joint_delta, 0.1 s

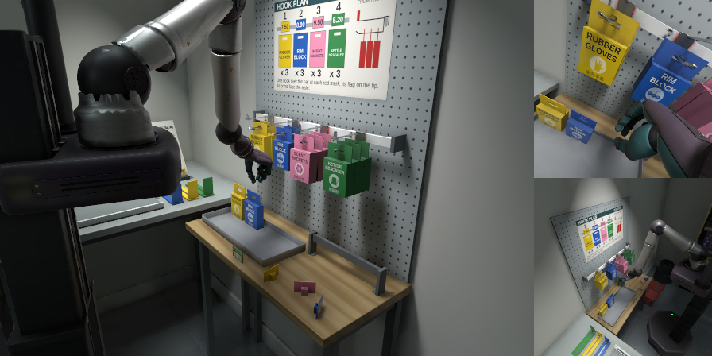R joints -38 61 13 101 37 -33 -11, 451 404 232, 4 23 -97, 97 24 10, 7, tips 15 36 124, 24 58 125, 7 58 126, -10 40 66, -21 39 59. Torso joints 913. Base. Camera 84 -668 606, 34 89 -31, 93 -35 0

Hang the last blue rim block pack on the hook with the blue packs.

R437595479367578513461501t500500500r500500500l500500500 B500500500
